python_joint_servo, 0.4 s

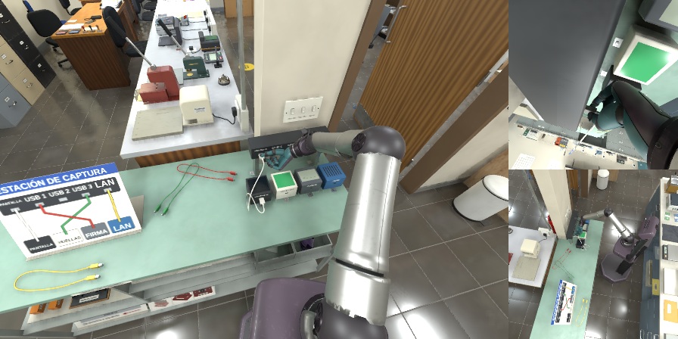R joints 8 64 19 69 41 59 68, 635 227 1025, -1 100 -3, -9 -3 -100, 0, tips 12 40 123, 16 59 125, 7 45 63, -10 43 56, -22 42 51. Torso joints 803. Base. Camera 16 165 1684, 63 10 -77, 16 -99 0
arm.servo_j([0.148, 1.122, 0.334, 1.206, 0.712, 1.035, 1.182])
arm.gripper.move(0.000)
arm.move_thumb(0.012, 0.040, 0.123)
arm.move_index(0.016, 0.059, 0.125)
arm.move_middle(0.007, 0.045, 0.063)
arm.move_ring(-0.010, 0.043, 0.056)
arm.move_little(-0.022, 0.042, 0.051)
torso.move(0.803)
base.move(0.000, 0.000, 0.000)

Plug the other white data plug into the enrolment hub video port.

arm.servo_j([0.154, 1.113, 0.340, 1.220, 0.721, 1.021, 1.173])
arm.move_index(0.016, 0.058, 0.125)
arm.move_ring(-0.011, 0.042, 0.056)
